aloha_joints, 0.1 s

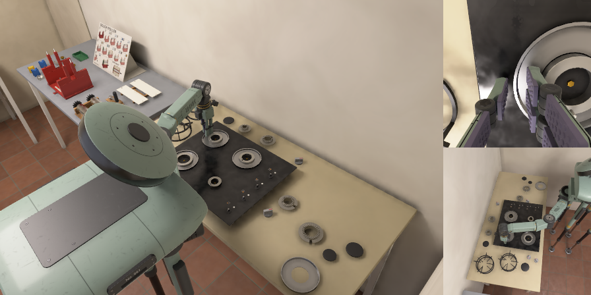R joints -71 103 96 54 77 93 17, 707 460 892, 0 0 -100, 0 -100 0, 20. Torso joints 616. Base. Camera -92 -636 1972, 47 58 -66, 73 -68 -8
[-1.238, 1.794, 1.670, 0.945, 1.337, 1.623, 0.297, 0.17, 0.616, 0.000, 0.000, 0.000]

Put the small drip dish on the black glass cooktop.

[-1.255, 1.824, 1.653, 0.982, 1.319, 1.645, 0.273, 0.17, 0.616, 0.000, 0.000, 0.000]
